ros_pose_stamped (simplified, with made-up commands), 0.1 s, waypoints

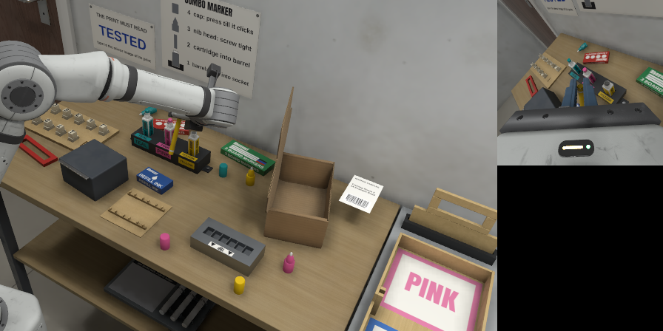R 579 -260 189, 59 59 -55, 50 -80 -33, 11. Base. Camera -329 -614 819, 77 15 -63, 26 -96 9
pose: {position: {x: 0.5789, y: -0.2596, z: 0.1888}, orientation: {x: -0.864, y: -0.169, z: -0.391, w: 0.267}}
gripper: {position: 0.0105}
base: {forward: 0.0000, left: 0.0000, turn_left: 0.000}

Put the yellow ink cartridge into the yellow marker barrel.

pose: {position: {x: 0.6157, y: -0.2729, z: 0.2236}, orientation: {x: -0.788, y: -0.209, z: -0.545, w: 0.196}}
gripper: {position: 0.0000}
